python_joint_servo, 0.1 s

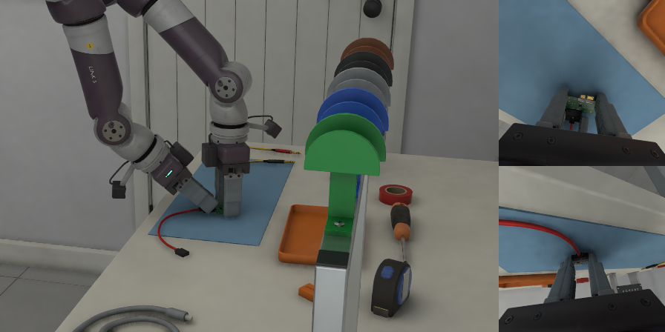R joints -34 73 32 62 23 -33 -9, 539 79 22, 68 21 -70, -31 95 -2, 24. L joints -12 92 5 38 0 46 -150, 577 83 15, -2 0 -100, 32 -95 -1, 44. Torso joints 841. Camera 614 -1173 550, 0 94 -35, 100 1 2
right.servo_j([-0.598, 1.280, 0.555, 1.075, 0.399, -0.578, -0.156])
right.gripper.move(0.024)
left.servo_j([-0.203, 1.601, 0.088, 0.664, 0.000, 0.801, -2.615])
left.gripper.move(0.044)
torso.move(0.841)

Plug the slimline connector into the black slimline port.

right.servo_j([-0.597, 1.279, 0.556, 1.075, 0.396, -0.579, -0.156])
right.gripper.move(0.015)
left.servo_j([-0.203, 1.607, 0.085, 0.659, 0.000, 0.803, -2.616])
left.gripper.move(0.035)
